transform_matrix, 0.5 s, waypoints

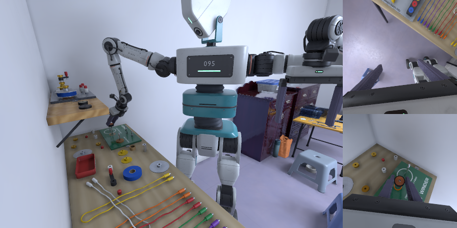R 15 -672 101, -16 -65 -74, -97 24 0, 39. L 349 311 318, 0 0 -100, 0 -100 0, 128. Base. Camera 935 51 515, -91 -27 -32, -28 96 -3
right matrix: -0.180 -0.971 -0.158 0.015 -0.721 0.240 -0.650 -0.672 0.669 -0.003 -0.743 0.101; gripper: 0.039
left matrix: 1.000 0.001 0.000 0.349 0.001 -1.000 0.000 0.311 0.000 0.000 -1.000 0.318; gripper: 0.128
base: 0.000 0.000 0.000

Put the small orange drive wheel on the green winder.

right matrix: -0.179 -0.971 -0.158 0.015 -0.722 0.239 -0.649 -0.671 0.668 -0.002 -0.744 0.082; gripper: 0.029
